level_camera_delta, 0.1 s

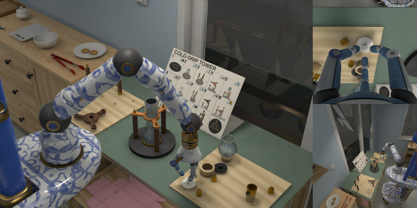R 107 1186 1222, 0 100 1, -28 -1 96, 30, tips 0 -23 147, 20 12 146, -20 11 147. Base. Camera 1256, -1 57 82, 100 1 0

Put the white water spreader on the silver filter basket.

R501503500500500500501t500500500i500500500m500500500 B500500500
